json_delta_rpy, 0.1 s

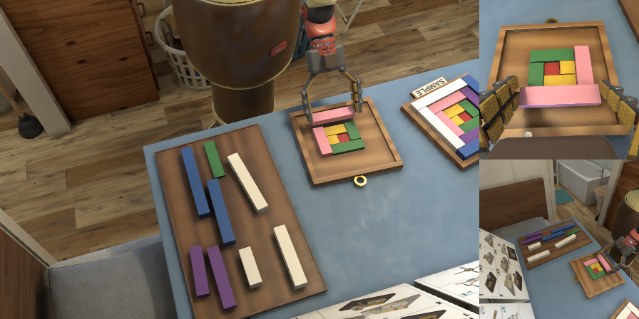R 476 -42 56, 62 -31 -72, -45 -89 0, 118. Camera 966 -683 1046, -46 30 -84, 62 78 -6

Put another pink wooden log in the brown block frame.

{"arm": {"position": {"x": 0.0, "y": 0.2, "z": -5.4}, "rotation": {"roll": -0.1, "pitch": 0.1, "yaw": 0.3}, "grip": 0.82}}
